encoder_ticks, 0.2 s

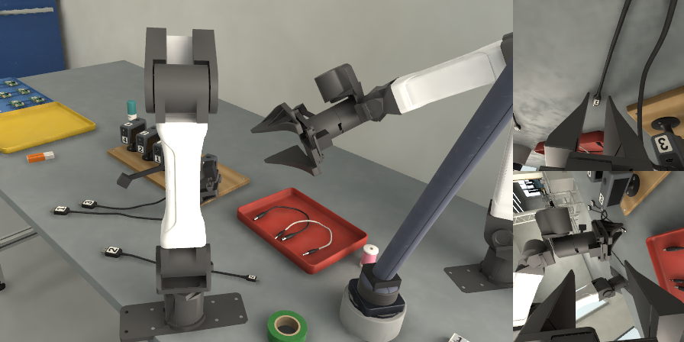R joints 48 6 117 2 50 -114, 326 114 170, -5 90 -44, 4 -44 -90, 75. L joints 5 3 126 54 75 -101, 318 278 13, -7 -25 -97, 96 -26 0, 27. Camera -471 347 563, 84 -24 -48, -23 -97 7
2596,2115,3378,2069,2620,747,75,2100,2080,3479,2665,2904,898,27

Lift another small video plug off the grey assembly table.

2596,2115,3378,2069,2620,747,75,2100,2079,3479,2665,2904,899,0
